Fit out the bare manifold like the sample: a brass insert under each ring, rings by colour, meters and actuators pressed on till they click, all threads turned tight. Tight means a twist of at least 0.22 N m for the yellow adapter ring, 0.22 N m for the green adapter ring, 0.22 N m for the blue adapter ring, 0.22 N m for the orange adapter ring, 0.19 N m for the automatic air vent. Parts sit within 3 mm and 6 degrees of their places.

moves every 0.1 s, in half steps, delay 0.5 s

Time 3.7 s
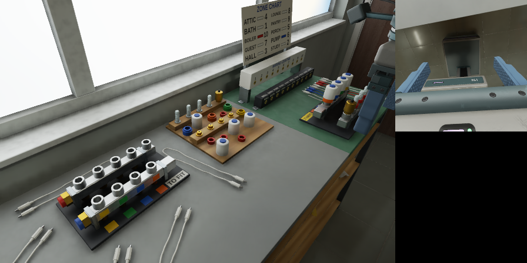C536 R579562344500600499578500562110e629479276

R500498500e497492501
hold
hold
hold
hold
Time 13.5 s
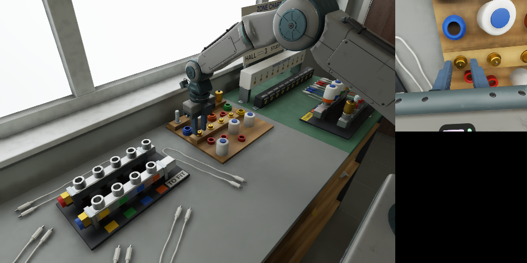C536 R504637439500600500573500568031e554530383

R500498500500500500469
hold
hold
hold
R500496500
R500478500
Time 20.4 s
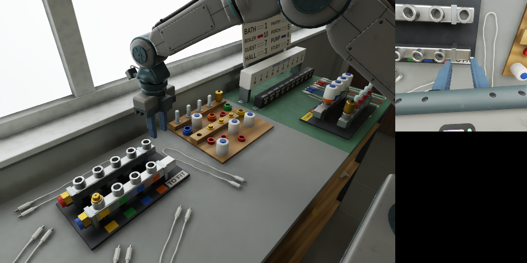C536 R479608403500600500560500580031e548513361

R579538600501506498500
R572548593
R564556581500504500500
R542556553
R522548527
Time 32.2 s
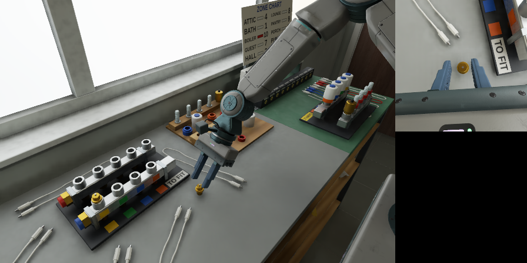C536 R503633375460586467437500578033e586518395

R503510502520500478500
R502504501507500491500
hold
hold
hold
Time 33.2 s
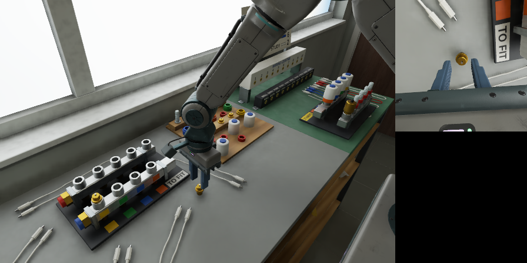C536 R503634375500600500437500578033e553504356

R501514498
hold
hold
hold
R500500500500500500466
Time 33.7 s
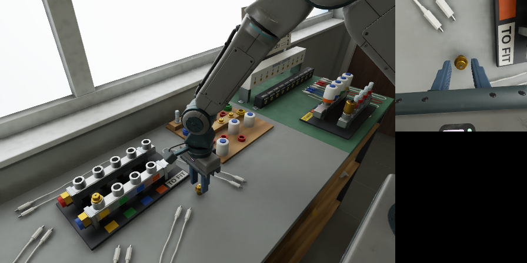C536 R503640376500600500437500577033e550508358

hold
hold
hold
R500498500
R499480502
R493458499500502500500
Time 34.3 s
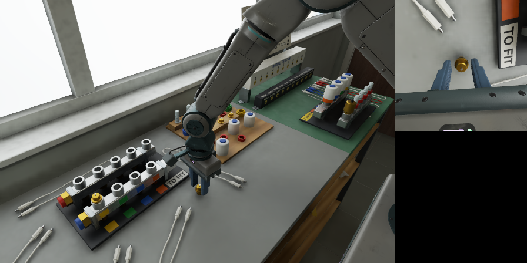C536 R503640376500600500437500577031e550508358

R478430495500506500500
R459412491500510500500
R437408486500514500500
R418416481500518500500
R401430480500522500500
R392442479500524500500
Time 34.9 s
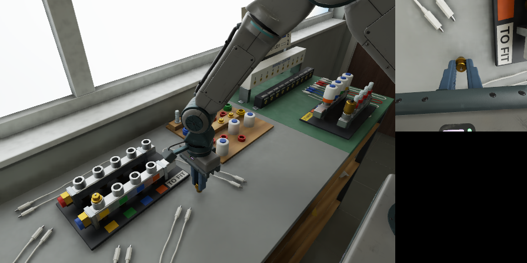C536 R503636376500600500437500578016e552506357

R386458476500522500500
R385472475500520500500
R388492478500518500500
R396508479500516503500
R427524486500512503500
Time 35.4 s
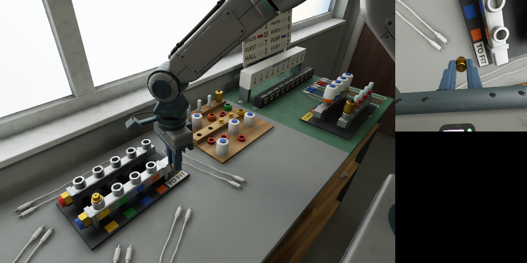C536 R482613371500600500451500587016e549504348

R462530493500508503500
R486522499
hold
hold
hold
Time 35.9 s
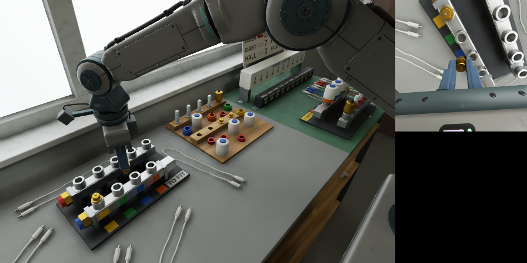C536 R453610365500600500466500594016e533523344

hold
hold
R503520500
R504542498
R503546500
R501534498
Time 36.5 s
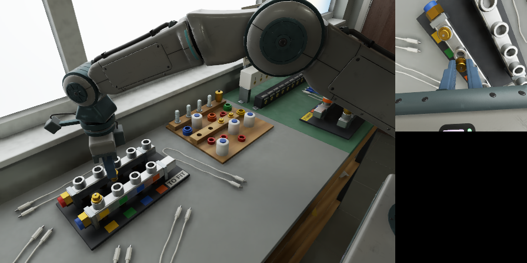C536 R450613365500600500469500595016e531526344

R500528500
R500530500
R500540500
R500548500
R502544501
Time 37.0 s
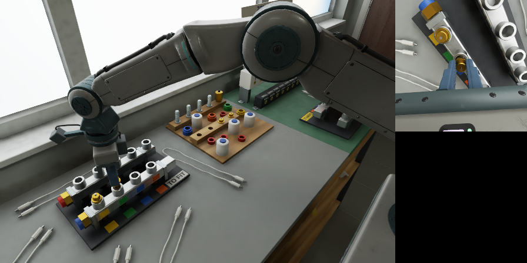C536 R450621364500600500469500595016e530529344

hold
hold
hold
R502516501
R502504501
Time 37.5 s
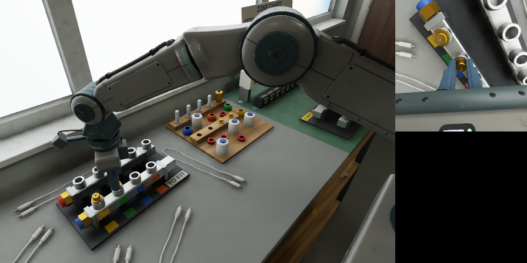C536 R450624364499600500469499595016e529530345

R502502501
R502502501500500497512
hold
hold
hold
R500494500
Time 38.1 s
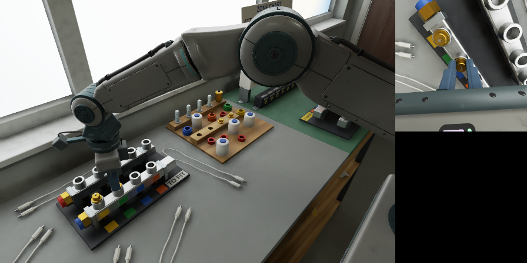C536 R450624364499600500469499595016e529530345

R503478502
R508460509
R528448535499504502500e525456507
R550448562500508500500e538446520
R570456586500514500500e545444533
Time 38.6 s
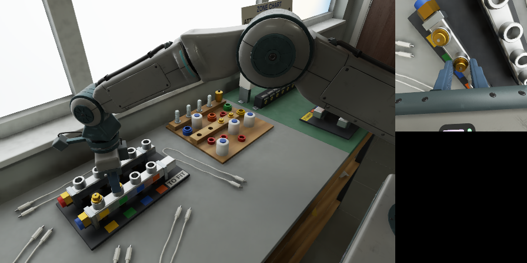C536 R450624364500600500469500595028e529531345

R578470598500516500503
R580480602500518500500
R580488602500520500500
R580492602500522500500
R582498603500524500500
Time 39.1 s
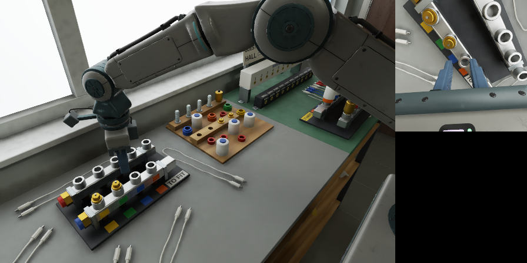C536 R460612376500600500474500597028e537519349

R582502603501524498500
R583506601500524497500
R582508600500526500500
R582512603500526500500
R582516603500524500500
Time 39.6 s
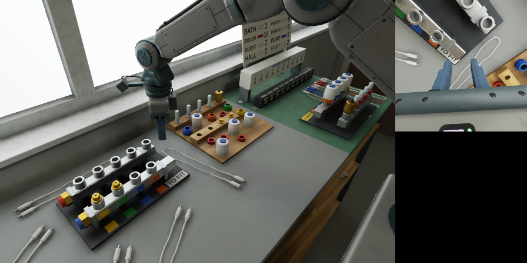C536 R479609401499600500491500600031e546512358

R580520602500522500500
R579526600500522500500
R578534598500520500500
R571544591500518500500
R562552580500514500500
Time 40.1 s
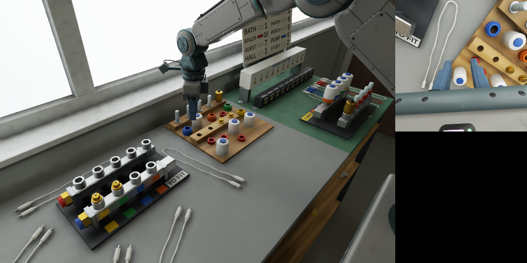C536 R503612431500600500516500599031e557513373

R542552553502510501500
R522546527503506500500
R508526509
R502510501500502500500
hold
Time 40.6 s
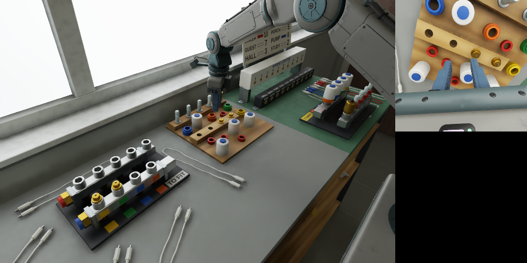C536 R523622456500600499533501594031e564525388

R500498500500500500500
R498502499
R498522499
R498542499
R498546499
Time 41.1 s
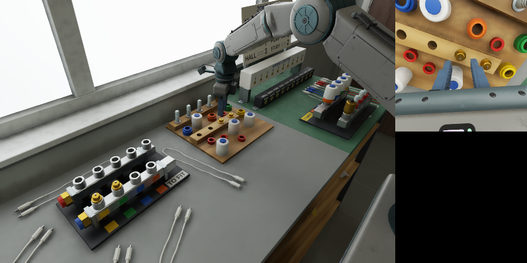C536 R526628459500600500536500593031e565529391

R498536499
R498520499
hold
hold
hold
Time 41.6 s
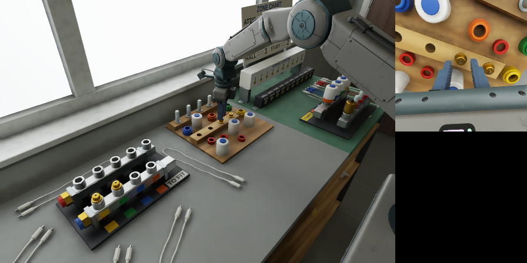C536 R526635459500600500536500593031e564533392

hold
R502500501500500500468
hold
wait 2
R500496500
R500476500
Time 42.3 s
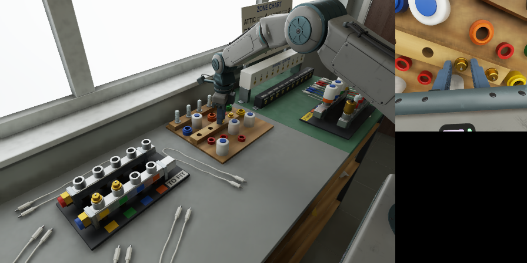C536 R526638459500600500536500593031e564534393

R498452496
R485422478
R468404457
R448404434
R434420415
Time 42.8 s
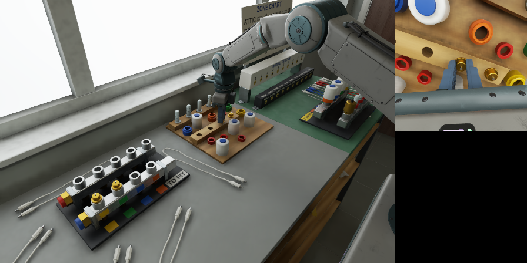C536 R526636459500600500536500593016e564533392

R426440403
R422452398498498499500e466460433
R419460396
R416468393
R416476393
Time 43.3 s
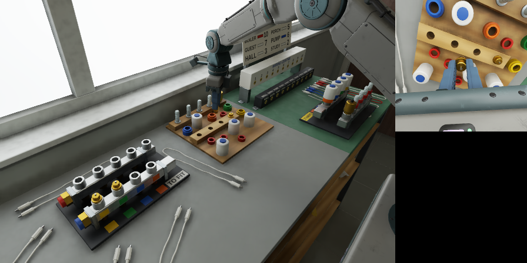C536 R515614446500600500536500593016e562517381

R416482393
R417488392
R416494390
R416502390
R416512393499498502500
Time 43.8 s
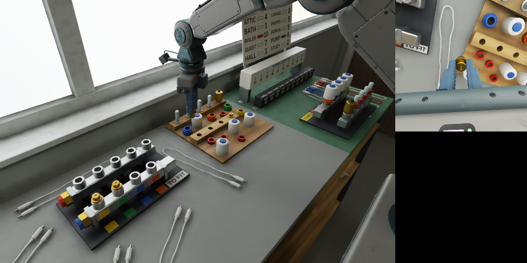C536 R494604418500600500535500594016e553509363

R420524398
R429536409
R451544436
R475542467
R490526490
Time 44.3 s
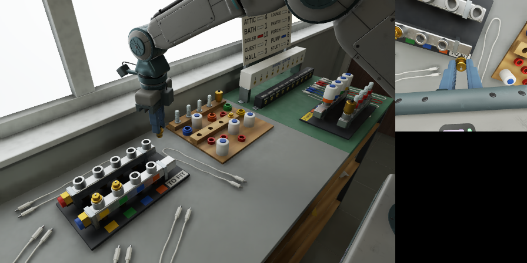C536 R471603389500600500535500594016e543511350

R497508498
hold
hold
hold
hold
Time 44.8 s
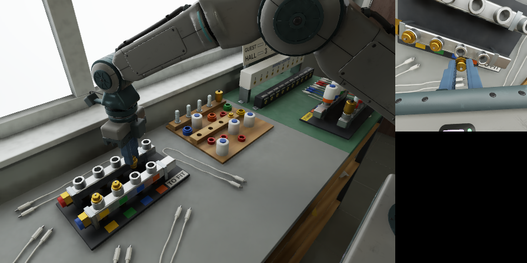C536 R460613374500600500534500594016e536518344

R502522501
R500542503
R499544502
R500532500
R501528498
R500530500
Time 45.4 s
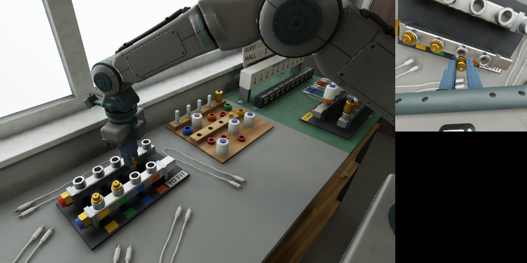C536 R460614374500600500534500594016e535519344

R500538500501500498500
R500544500
R502540501
hold
hold
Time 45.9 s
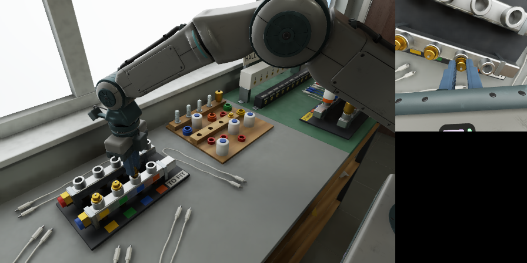C536 R460622375499600500534500594016e533523345

R502516501
R502504501
R502500501
R502500501500500500512
hold
hold
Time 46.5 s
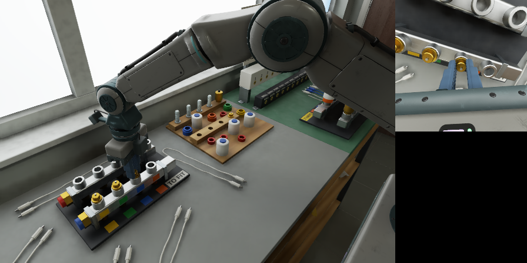C536 R460624374499600500534500594016e532524345

hold
R500496500
R500478500
R502456504
R521442525500502500500
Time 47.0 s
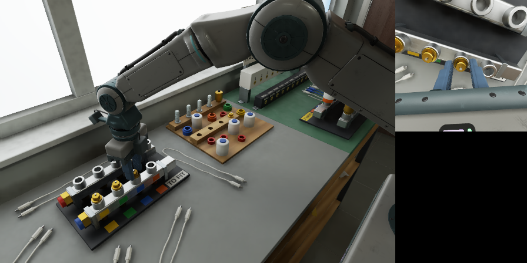C536 R460624375500600500534500594028e533524345

R542440551
R563450578498506499500
R578464595498508499503
R585478603500510500500
R585486605500510500500e539478538
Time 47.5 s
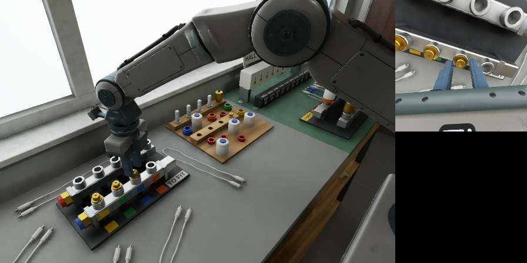C536 R460620375500600500534500594028e534522345

R585494605500510500500e535488540
R585500605501512498500
R585502605501514498500
R585506605500512500500
R585512605500512500500
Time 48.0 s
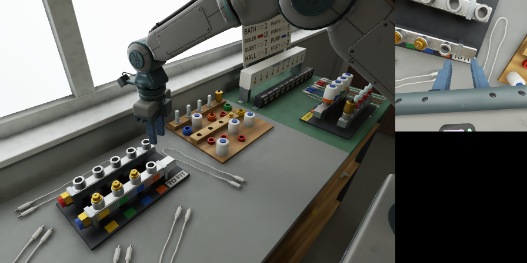C536 R479608398500600500541500591031e547510356

R585514605500514500500
R583518604500514500500
R585524602500512500500
R582530603500510500500
R580536599501510498500
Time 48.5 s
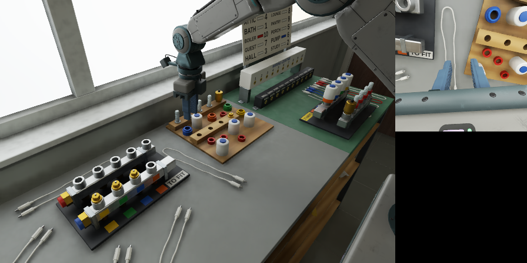C536 R502608426500600500551500586031e556511369

R575548592503510500500
R565556582502508501500
R545556556500506500500
R523548529500504500500
R505526509
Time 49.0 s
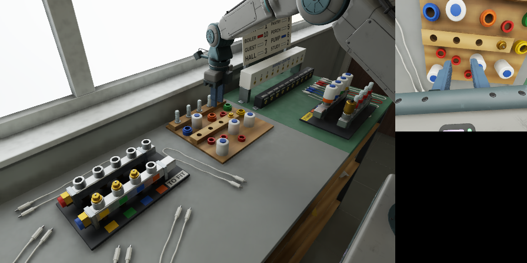C536 R524614454500600499560500580031e564521386

R502508501
hold
hold
hold
hold
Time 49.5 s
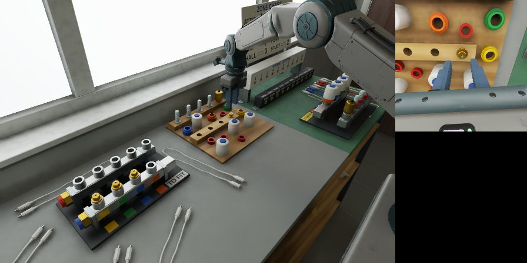C536 R537628469500600500565500576031e569534395

R499522502
R499544502
R499548502
R500536500
R501520498
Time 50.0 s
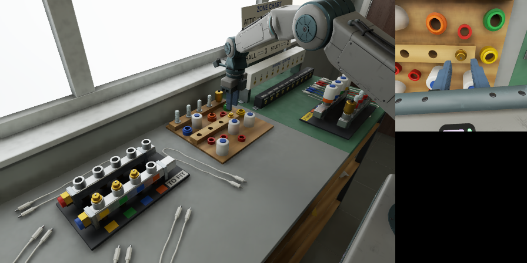C536 R537628469500600500565500576031e569533395

hold
R500500500
hold
R500500500500500500468
R500500500
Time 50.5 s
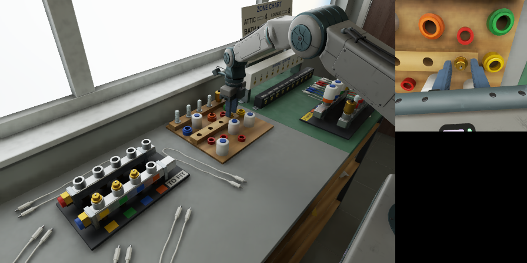C536 R536638470500600500565500576031e568539397

hold
hold
R500496500
R500478500
R498456499
R491428488
